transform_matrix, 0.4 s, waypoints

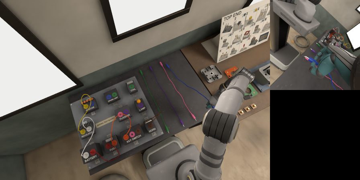R 296 -279 126, -15 -5 -99, 0 100 -5, 2, tips 15 28 90, 16 48 91, 6 37 55. Base. Camera 282 130 901, 35 -11 -93, -45 -89 -6
matrix: -0.989 -0.003 -0.145 0.296 0.005 0.999 -0.051 -0.279 0.145 -0.051 -0.988 0.126; gripper: 0.002; thumb: 0.015 0.028 0.090; index: 0.016 0.048 0.091; middle: 0.006 0.037 0.055
base: 0.000 0.000 0.000

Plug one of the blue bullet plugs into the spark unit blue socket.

matrix: -0.963 0.186 0.194 0.295 0.171 0.981 -0.095 -0.270 -0.208 -0.059 -0.976 0.276; gripper: 0.000; thumb: 0.016 0.036 0.087; index: 0.016 0.042 0.088; middle: 0.006 0.038 0.053
